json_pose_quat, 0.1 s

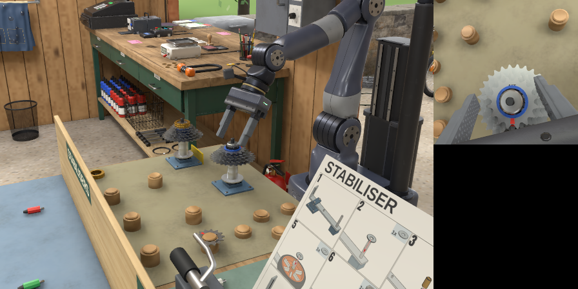R 444 50 1022, 54 13 -83, 23 -97 0, 71. Base. Camera 987 1044 1457, -42 -83 -37, -89 45 -1
{"arm": {"position": [0.444, 0.050, 1.022], "rotation": [0.033, -0.951, -0.112, -0.287], "gripper": 0.071}, "base": [0.000, 0.000, 0.000]}

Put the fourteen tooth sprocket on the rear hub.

{"arm": {"position": [0.464, 0.078, 1.033], "rotation": [0.043, -0.948, -0.131, -0.288], "gripper": 0.074}}
